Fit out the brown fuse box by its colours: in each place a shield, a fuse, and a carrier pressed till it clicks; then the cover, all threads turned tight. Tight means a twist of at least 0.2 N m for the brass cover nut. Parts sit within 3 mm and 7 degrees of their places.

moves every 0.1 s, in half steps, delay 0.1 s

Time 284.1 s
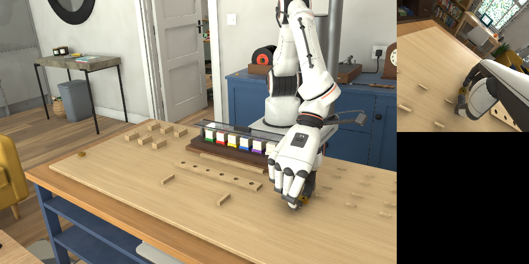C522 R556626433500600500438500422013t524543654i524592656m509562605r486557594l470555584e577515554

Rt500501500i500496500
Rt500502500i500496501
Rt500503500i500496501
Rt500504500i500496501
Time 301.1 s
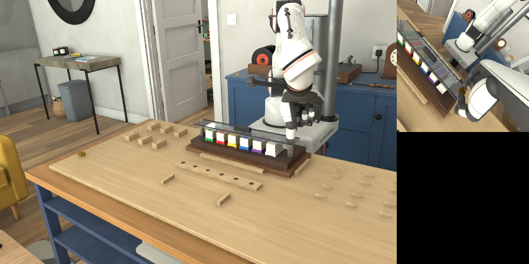C522 R561603480501600499515501599013t524542654i525590657m509562591r487558581l469558573e574520548

R497496506502390502500m500500509
R495496505502388502500m500501508l500499504
R495496505500390502500r500500503l500500502
R497496504500390502500r500500503l501500502
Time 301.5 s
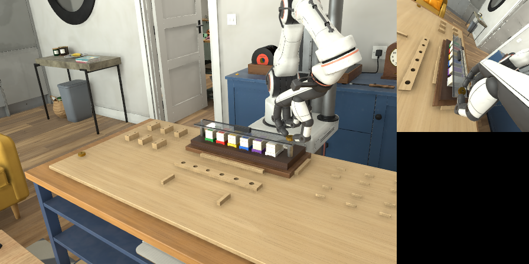C522 R560603480501600500439501579012t524543655i525591657m509562603r486557589l469556581e582512560

R497494504500388502500m499500501r500500503l501500502
R496494501500388502500r500500503l501500502
R496496501498392502500m500500501
R498498502498396502500l500499502
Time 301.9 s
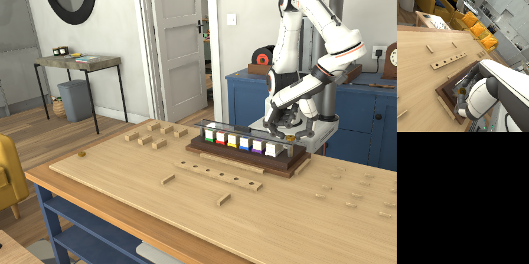C522 R559603480501600501400501508012t525542655i525591657m509562605r486557593l470556583e582504583

R498498502498400502500i500496500
R498498502498410502500i500495500
R498498502498418502500i500495500
R498498502498432500500i500498500
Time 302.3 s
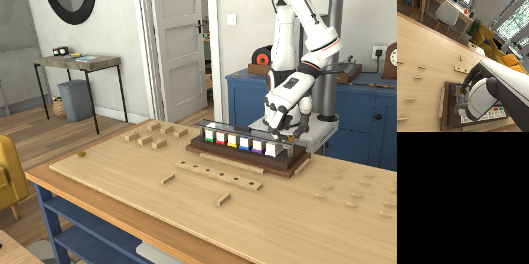C522 R559603480500600502424501435011t525542655i525587657m509562605r486557594l469555585e581501601

R498496502496462499500t500504498i500497498m500500499r500500499l501501499
Rt500508497i501493496m500500496r500500496l501501496
Rt501511496i502490495m500499495
Rm500500495r500500496l501501496
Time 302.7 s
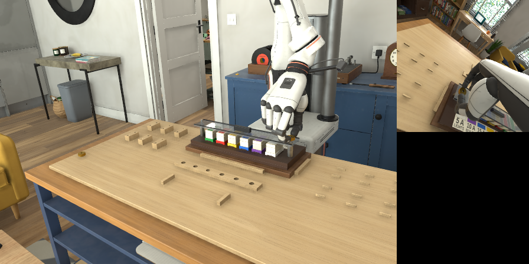C522 R559603480500600500435500424008t524545654i525586656m509562602r486557591l470556582e581501605

R498498502500498500500i502490496m500500495r500500496l501501496
R498498502500500500500t501509497m500500496r500500496
R500500502500524500500t501507498i501492497m500500496r500501496l500501497
R499500504500558500500t500504499i500495498m500500496r500501496l500501497
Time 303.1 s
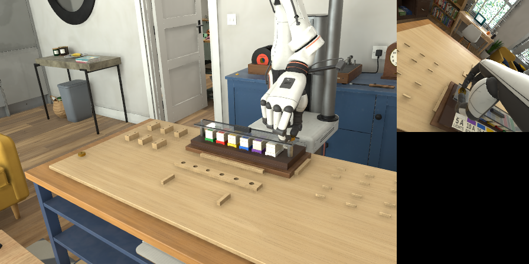C522 R559603480500600500434500425007t525545654i526585657m509561596r486557586l470557578e581501604

R499500504500578500500t500505498m500500496r500501496l500501497
R500502502500588502500t500506498i501494497m500501496r500501496l500501497
R502500502502596502500t501508497i502492496l500501497
R502500502502604500500t501509496i502491496m500502498r499502498
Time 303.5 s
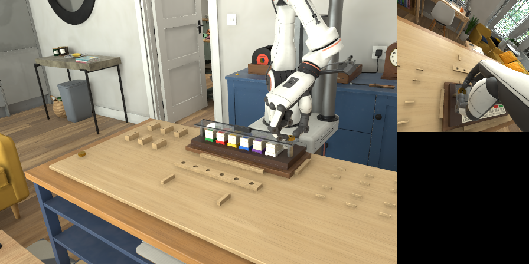C522 R559603480500600499403500475008t525545655i525585657m509562591r486559581l469559574e582503588

R502502502502606498500t501510496
R504502503502608498500m500501499r499502499
R504502501504608499500t501511496i501490495
R504502501504608499500
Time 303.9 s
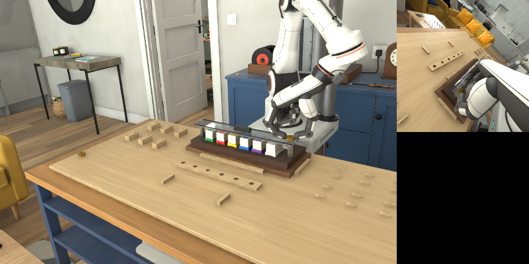C522 R560603480500600498415500553008t525545654i526585657m509564589r486560580l469559572e583510564

R504502501502610498500
R504502501500610498500
R502502498500610498500
R502502498501606496500
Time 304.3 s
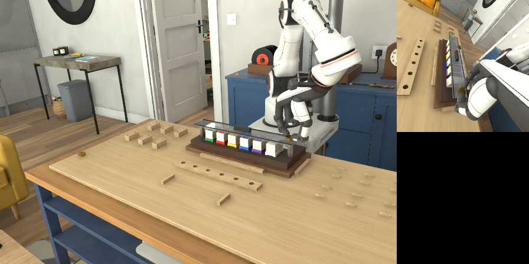C522 R560603480499600500482500598007t525546654i525585657m509564589r485561580l469559572e576519549

R502502498499602496500
R502502498498596498500t500505498i501495498
R500502498498592498500t499500500i500500501
R500500500499572496500t500499500i500501500
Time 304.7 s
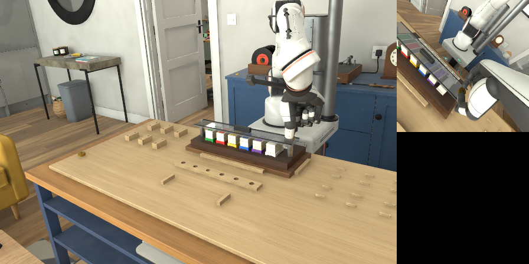C522 R560603479498600501555500584008t526546654i525586657m509564589r485561580l469559572e568521548

R502498502499506496500t500498500i500502500
R501500504498444498500t500497500i500502499
R504500503498412500500t500497500i500503500
R501496504498404500500t500497500
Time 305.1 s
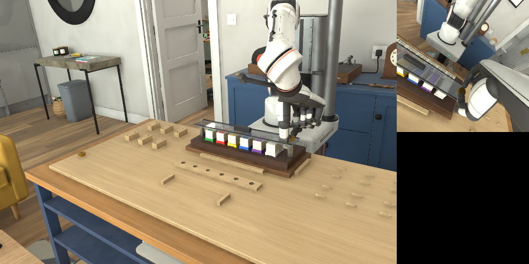C522 R560603479500600500549500587012t525543654i525588656m509564589r485561580l469559572e570521547

R499494506500398500500t499500500i499502500m500499506r500500504l501498504
R497496506502394502500m500499508r501499506l500498505
R499498506502390502500m500500508r501495507l500498508
R499496506502388502500t500500501m500500508r501498507l500498506
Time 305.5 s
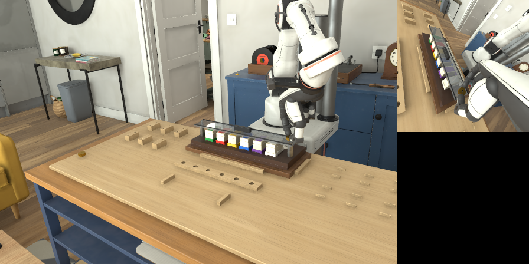C522 R560603480501600499474501597013t525542654i524591657m509563596r486560585l469557577e579516553

R497496506502388502500m500499507r499501505l500500504
R495496503500388502500m500499505r499501505l501500502
R496496501500388502500l501500502
R498494502500388502500m499500502
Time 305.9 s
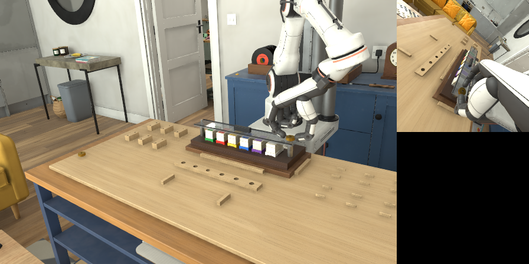C522 R559603480501600500411501546013t525542655i524591657m509562604r486558592l469556582e583507571

R498496502500392502500r500499501l501500502
R498498502498398500500
R498498502498400500500t500504500i501496500l500500501
R498498502498410500500t500505500i501495500
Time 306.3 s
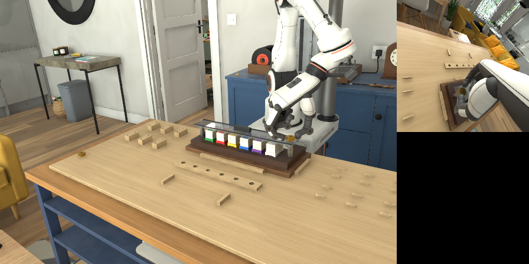C522 R559603480500600502409501460012t525543655i525590657m508562605r486557594l470556584e581502594

R498498502496420499500t500501500i501495500
R498500502496448499500t499499500i500495500
R497498504496508499500t499502498i500497498m500500499l501500499
R497500504498560500500t500507497i501494496m500500496r500500496l501500497
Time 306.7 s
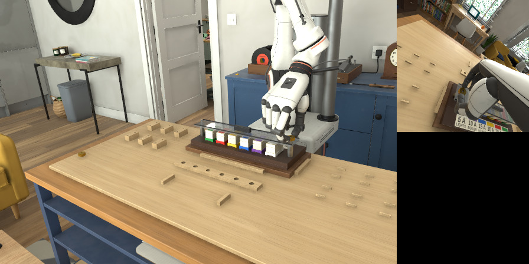C522 R559603480500600501429501430010t525543655i525587658m508562605r486557594l469556585e581501602

R500500502498584502500t501511496i501491495m501500495l501501496
R502498502500594502500m500500495r500500496l501501496
R502498502502602500500t502511496i502491496m500500495r500500496l501501496
R502500502502606500500m500500496r500500496
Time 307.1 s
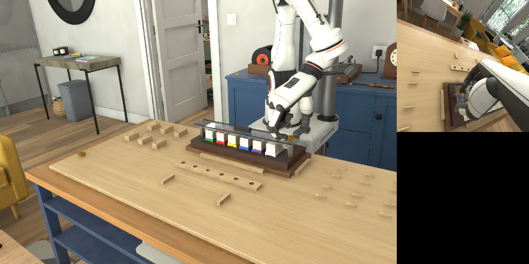C522 R559603480500600499401500487007t524545654i525585656m509562599r486557589l470557580e582503584

R502500502502608500500m500500496r500501496l500501497
R502500500502608500500i501490496m500500496r500501496l500501497
R502502500502610498500m500500496r500501496l500501497
R502502500502610498500m500500496r500501496l500501497
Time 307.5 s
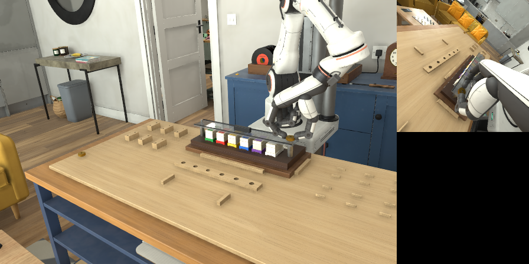C522 R560603481499600499422500563007t525546654i525585656m509562594r486558584l470558576e582511561

R504502499502612498500
R502502498500608498500m500502498r499502498l500501498
R502502498501606496500
R500502498501602496500
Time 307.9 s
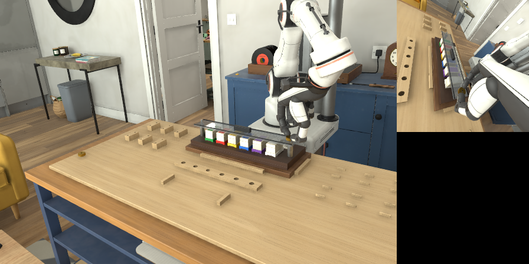C522 R560603480498600500494500600007t526546654i525585656m509563590r486559580l469560573e575520548

R500502498498598498500t500507497i501494497
R500502498498594498500t499502500i500498500m500499500
R500500500498588498500t500499500i500501500r500499500
R500500502498534498500t500498500
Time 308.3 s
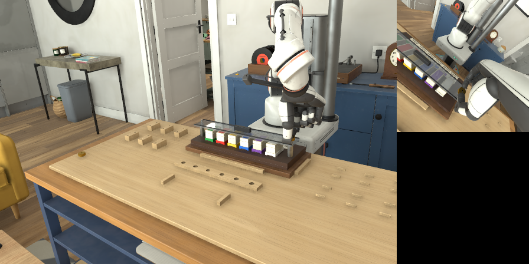C522 R560603479499600501563500578008t526545654i525586657m509563590r486560580l469560572e567520549

R499498504497464495500t500498500i500502500
R501498504496422497500t500497500i500503500
R501498504498406500500
R501496504500400500500t499499500i499503500m500499506r500499503l500500503
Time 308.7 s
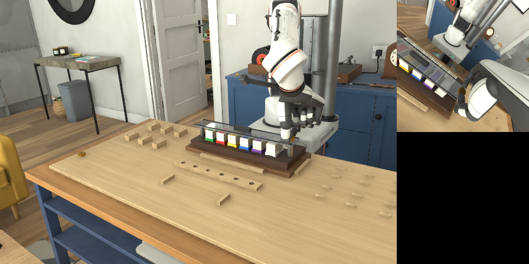C522 R560603480500600499539501592012t525542654i525589656m509563590r486559580l469560572e571521548

R499496504502394502500m500498510r500499508l501497507
R497496506502392502500m500498510r500499506l500498504
R497496506502390502500m500500508r500499504l501498506
R497496506502390502500m500501505r500500503l501498505
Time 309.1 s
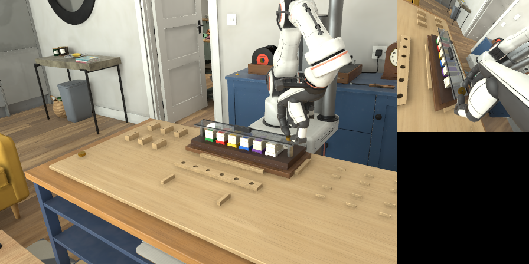C522 R560603480501600500453501588013t525542654i524591657m509561601r486557587l469557579e580515555

R497496504500388502500r500500503l501499505
R495496503500390502500m500501502r500500503
R495496503500390502500r500500503l501500502
R498496502498390502500r500500503
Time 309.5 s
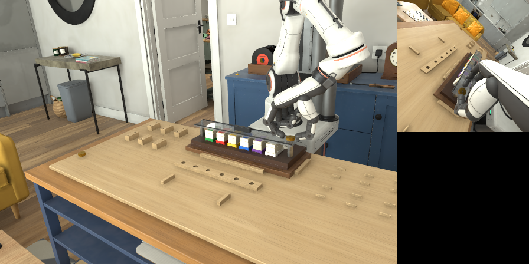C522 R559603480501600501406500534014t525542654i524592657m509562604r486557591l470556583e583506575

R498496502498394500500
R498498502498398500500t499501501i500498500
R498498500498408500500t500505501i501495500r500500501
R500498502496418499500t500505500i501495500
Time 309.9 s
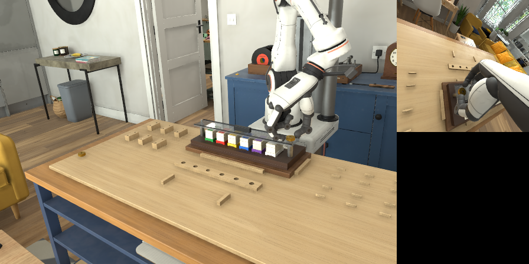C522 R559603480501600502409501458013t524542655i524591657m509562605r486557593l470556585e581502596

R498498502496430499500t500499500i501495500
R498498502496484501500t500500499i500498499
R498498502496546501500t500504498i500495497m500500498r500501498l500500498
R500498502498578500500t501509497i501492496m500500495r500500496l500500496
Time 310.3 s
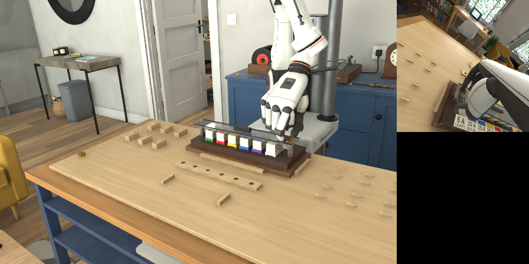C522 R559603480500600500420500440009t524544655i525587656m509562604r486557593l470556584e581501600

R500498502500590500500t501510496i502491496r500500496l501500496
R502498502500598500500t501511496i502490496m500500495r500500496l501501496
R504500503502604500500m500500496r500500496l501501496
R504500503502608500500m500500496r500501496
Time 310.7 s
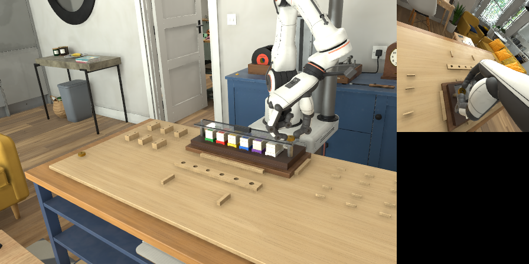C522 R559603480501600499400501499007t524545654i526585656m509562598r486557588l470556579e583504581

R504500501502608500500m500500496r500501496l500501497
R502502500502610498500m500500496r500501496l500501497
R502502500502610498500m500500496r499501496l500501497
R502502498502610498500m500501496r499501497l500501497
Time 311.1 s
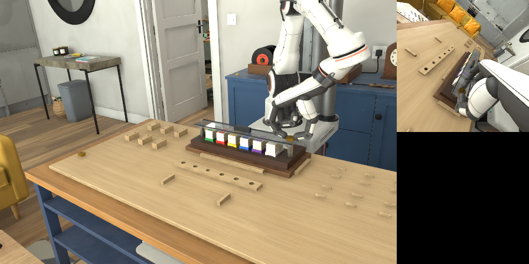C522 R560603480499600499431501572007t524546654i526585657m509562593r486558583l470558575e582513558

R502502498502610498500
R502502498501608496500m500502498r500502498l500501498
R502502498499606496500
R502502498498602498500t501508497i501491496
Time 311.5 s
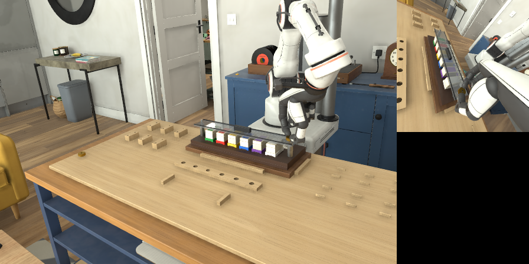C522 R560603480499600500507500600008t525546654i526586656m509564589r486560580l469559572e573521547

R500502498500596498500t500504499i500496499m500499500r500499500l500500501
R500500498499592496500t499500500i500501500m500499501r500499501
R500500500497572495500t499499500
R500500502496538497500t499498500i500502500
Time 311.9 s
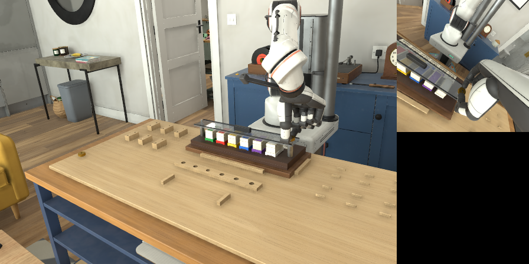C522 R560603479499600501570500571009t525545654i525587657m509563590r486559581l469559573e566520550

Rt500498500i500502500
Rt500497500i500503500
R500498502
Rt500498500
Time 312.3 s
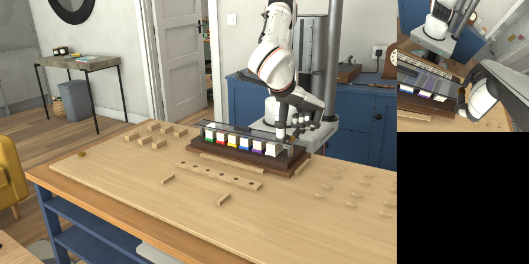C522 R561603479499600501577500564013t524542654i525589657m509563590r486559581l469559573e566519551

Rt500500501i499501500m500499504r500499503l501498503
R499496504t500501501m500499508r500500505l501497504
Rm500498510r500499505l502496505
Rt500501500m500500509r500497505l501499507
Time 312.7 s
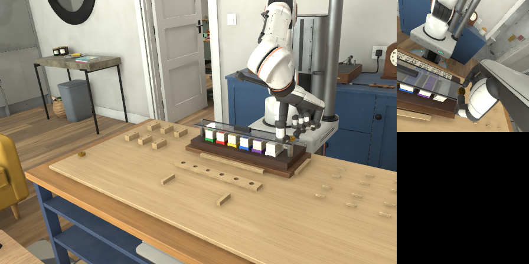C522 R561603479500600500577500564013t524542655i524591657m509561600r486558586l470555578e566519551

Rm500500506r500497505
Rr500500503l500501504
R499498504500496500500r500501502l500500502
R499498504500466500500r500501502
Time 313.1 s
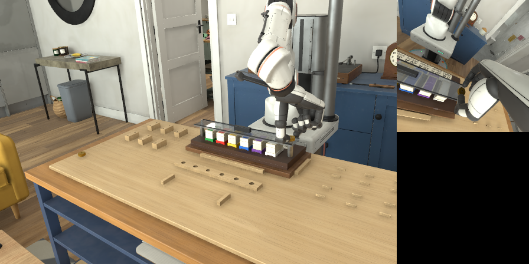C522 R560603479500600500574500568013t524542655i524591657m509562604r486557591l470556583e566519551

R499496504500432500500
R501496504500414500500r499501502
R501498506502406500500m500500501l501500501
R501498506502402502500
